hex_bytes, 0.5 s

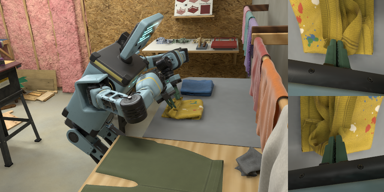R 114 619 1348, 47 87 11, 87 -48 12, 3. L 154 617 1470, 33 86 -39, -67 50 55, 3. Base. Camera 1512, -3 38 93, 100 7 0

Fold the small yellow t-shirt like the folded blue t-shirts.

7F87F58077E97F3805FFF80380780C800800800FFF800800800
